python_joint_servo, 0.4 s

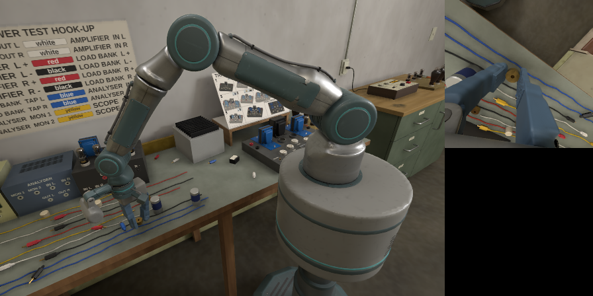R joints -45 55 87 0 36 46, 469 441 35, 1 1 -100, 1 100 1, 23. Torso joints 253. Base. Camera -122 610 589, 61 -62 -49, -74 -67 -7
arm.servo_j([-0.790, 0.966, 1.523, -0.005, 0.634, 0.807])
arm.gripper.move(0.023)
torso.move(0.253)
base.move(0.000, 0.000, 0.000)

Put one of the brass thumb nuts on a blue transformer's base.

arm.servo_j([-0.709, 0.768, 1.775, -0.004, 0.587, 0.726])
arm.gripper.move(0.000)
